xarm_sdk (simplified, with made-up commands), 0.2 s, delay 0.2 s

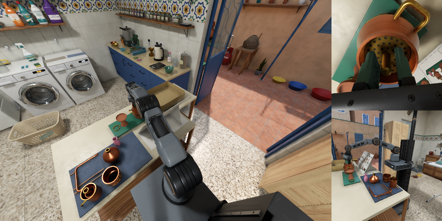R 701 -110 980, 13 -11 -99, -65 -76 0, 27. Base. Camera 4 118 1613, 55 -42 -72, -61 -80 0
arm.set_servo_cartesian([700.6, -110.4, 979.6, 179.9, -9.6, -40.3])
arm.set_gripper_position(245)
base.move(0.0, 0.0, 0.0)

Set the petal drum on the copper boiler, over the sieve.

arm.set_servo_cartesian([692.6, -103.8, 1022.6, 179.9, -9.6, -40.3])
arm.set_gripper_position(308)
